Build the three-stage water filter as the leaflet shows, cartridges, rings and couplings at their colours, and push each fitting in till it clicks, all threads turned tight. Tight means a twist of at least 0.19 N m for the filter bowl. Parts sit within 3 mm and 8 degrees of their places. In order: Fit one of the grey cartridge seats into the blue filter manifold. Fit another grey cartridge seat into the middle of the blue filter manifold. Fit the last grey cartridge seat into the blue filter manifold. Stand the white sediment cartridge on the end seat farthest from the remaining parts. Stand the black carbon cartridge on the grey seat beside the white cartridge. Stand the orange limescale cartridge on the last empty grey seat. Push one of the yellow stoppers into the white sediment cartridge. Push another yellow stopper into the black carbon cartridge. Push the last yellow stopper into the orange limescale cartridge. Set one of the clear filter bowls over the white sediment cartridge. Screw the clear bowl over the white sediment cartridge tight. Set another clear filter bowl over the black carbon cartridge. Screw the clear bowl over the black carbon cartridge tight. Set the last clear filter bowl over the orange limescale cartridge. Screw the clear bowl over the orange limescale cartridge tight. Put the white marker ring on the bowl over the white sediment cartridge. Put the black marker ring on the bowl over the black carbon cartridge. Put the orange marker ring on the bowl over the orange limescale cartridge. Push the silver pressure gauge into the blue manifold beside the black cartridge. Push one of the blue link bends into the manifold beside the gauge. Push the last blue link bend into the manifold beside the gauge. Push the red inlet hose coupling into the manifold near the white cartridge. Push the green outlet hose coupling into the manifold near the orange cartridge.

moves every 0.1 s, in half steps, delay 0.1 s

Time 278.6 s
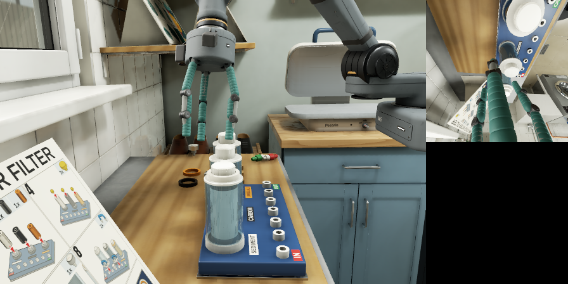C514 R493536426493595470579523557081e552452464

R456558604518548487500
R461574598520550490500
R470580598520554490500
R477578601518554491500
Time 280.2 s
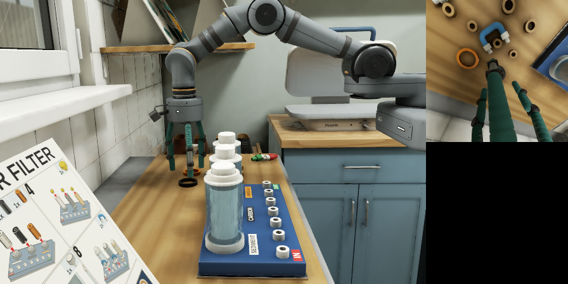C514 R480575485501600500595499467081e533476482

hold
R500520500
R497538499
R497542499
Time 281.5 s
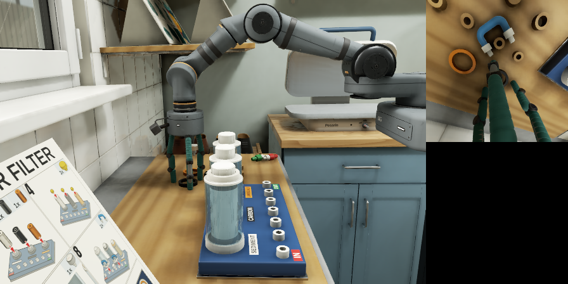C514 R480584485500600500595500468065e531480482

hold
hold
hold
hold
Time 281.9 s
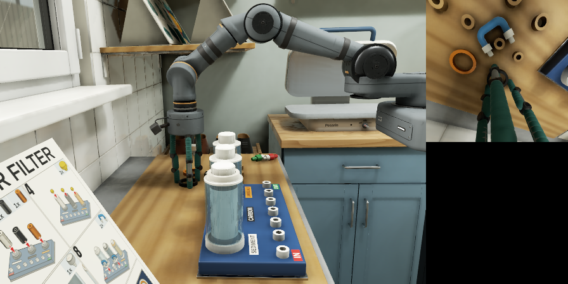C514 R480584485500600500595500468052e531480482

hold
hold
hold
R502470492
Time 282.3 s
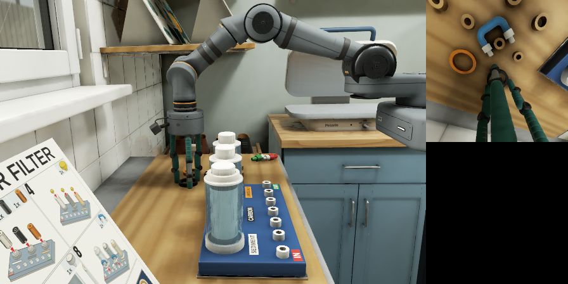C514 R480584485500600500595500468051e531480482

R506436482499498503500
R514410461499496510500
R524402439499494514500
R528398427499492514500
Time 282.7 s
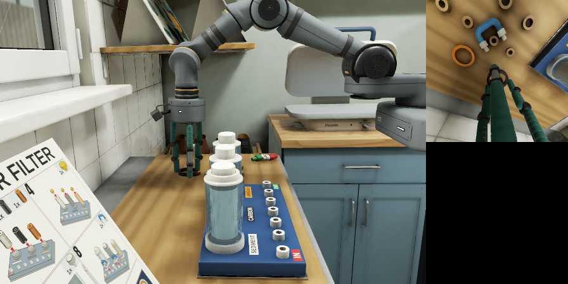C514 R482569479494600499595506469051e540464476

R527398425499492514500
R528402427498490513500
R530406426497490511500
R530416419498490508500
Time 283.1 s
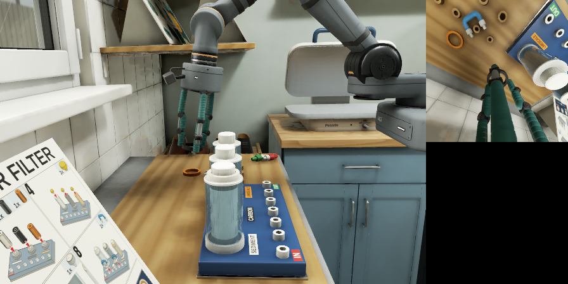C514 R487550465483599498595516475051e552451469

R532430410501490502500
R537448403501490495500
R540464396502488487500
R543482390505486481500
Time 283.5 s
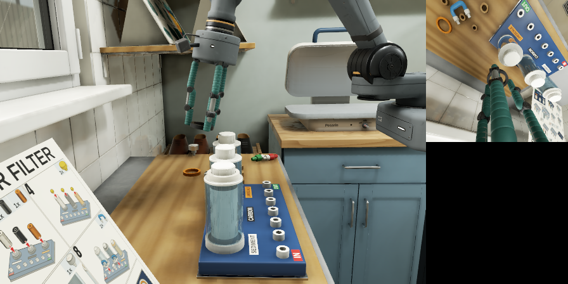C514 R496534444481598496597518483051e564445458

R546496388505486478500
R539510406505490481500
R528516434502492485500
R514520466
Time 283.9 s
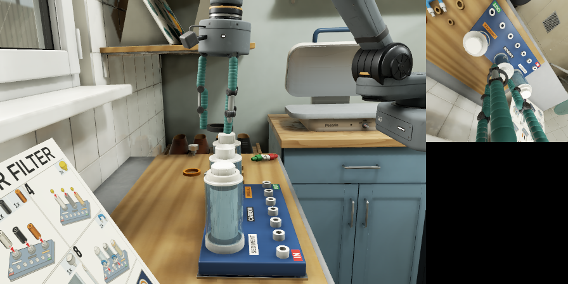C514 R504533423496600500600504492051e560450445

R503520489
R501514497499500498500
R500508500
R500504500
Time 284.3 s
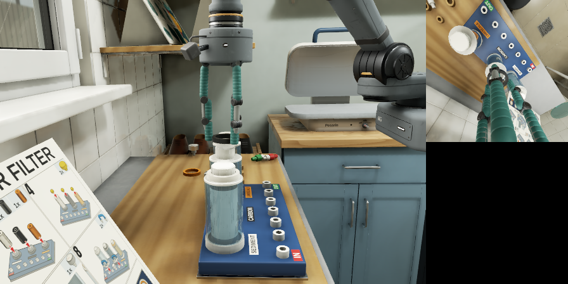C514 R506537420499600499600501493051e559452444

R500502500
hold
hold
R500502500
R498508501
